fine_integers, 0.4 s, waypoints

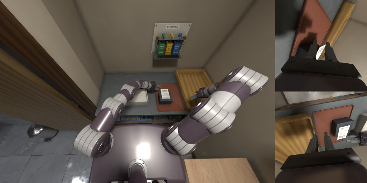R 374 -475 1054, 20 21 -96, -7 98 20, 24. L 569 -236 938, 14 -85 -50, 26 -45 85, 28. Base. Camera 14 -5 1713, 55 -1 -83, -2 -100 0
37357,-47475,105393,-706,29198,3064,2381,56871,-23634,93770,20604,3654,-95,2800,0,0,0

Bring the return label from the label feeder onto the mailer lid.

37334,-47484,105399,-705,29197,3072,2381,56153,-26064,92861,20605,3645,-55,2800,-6,-10,2
